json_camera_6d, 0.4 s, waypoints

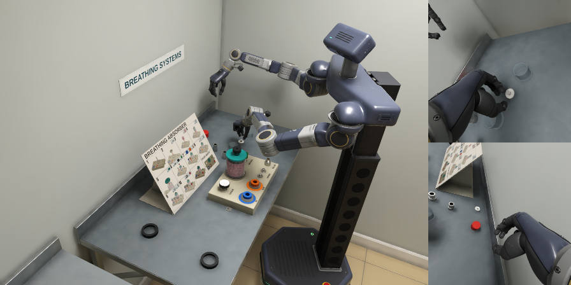R 21 -280 1983, -3 83 55, -88 25 -42, 19, tips 15 30 124, 24 65 126, 7 64 125, -10 40 66, -21 39 60. L 159 -38 1932, -3 82 57, 42 53 -73, 20, tips 15 -29 124, 23 -64 125, 6 -64 125, -10 -40 66, -22 -39 59. Base. Camera 1928, 3 -83 -56
{"right": {"position": [0.021, -0.280, 1.983], "rotation": [0.481, 0.497, -0.722, -0.876, 0.245, -0.415], "gripper": 0.019, "thumb": [0.015, 0.030, 0.124], "index": [0.024, 0.065, 0.126], "middle": [0.007, 0.064, 0.125], "ring": [-0.010, 0.040, 0.066], "little": [-0.021, 0.039, 0.060]}, "left": {"position": [0.159, -0.038, 1.932], "rotation": [0.905, -0.217, 0.366, 0.424, 0.530, -0.734], "gripper": 0.020, "thumb": [0.015, -0.029, 0.124], "index": [0.023, -0.064, 0.125], "middle": [0.006, -0.064, 0.125], "ring": [-0.010, -0.040, 0.066], "little": [-0.022, -0.039, 0.059]}, "base": [0.000, 0.000, 0.000]}

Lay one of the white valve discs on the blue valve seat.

{"right": {"position": [0.021, -0.280, 1.983], "rotation": [0.481, 0.497, -0.722, -0.876, 0.246, -0.415], "gripper": 0.020, "thumb": [0.015, 0.030, 0.124], "index": [0.024, 0.065, 0.126], "middle": [0.007, 0.064, 0.125], "ring": [-0.010, 0.040, 0.066], "little": [-0.021, 0.039, 0.060]}, "left": {"position": [0.155, -0.039, 1.959], "rotation": [0.915, -0.200, 0.350, 0.401, 0.542, -0.738], "gripper": 0.020, "thumb": [0.015, -0.030, 0.124], "index": [0.024, -0.064, 0.125], "middle": [0.006, -0.064, 0.126], "ring": [-0.010, -0.040, 0.065], "little": [-0.021, -0.039, 0.059]}, "base": [0.000, 0.000, 0.000]}
